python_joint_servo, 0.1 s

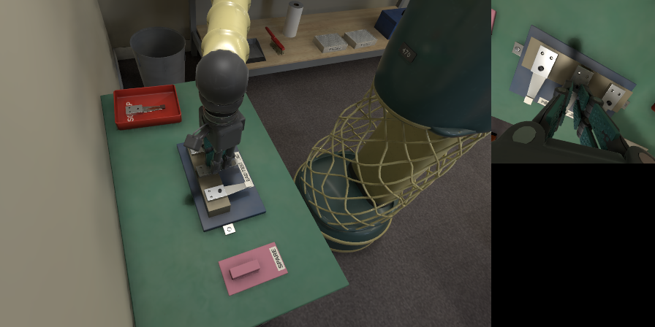R joints 90 11 90 81 90 90 56, 780 161 73, 0 0 -100, 25 -97 0, 14. Torso joints 633. Camera 891 522 605, -26 -52 -81, -95 30 11
arm.servo_j([1.572, 0.184, 1.578, 1.421, 1.573, 1.575, 0.981])
arm.gripper.move(0.014)
torso.move(0.633)

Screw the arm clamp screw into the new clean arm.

arm.servo_j([1.570, 0.191, 1.580, 1.417, 1.573, 1.578, 0.535])
torso.move(0.634)
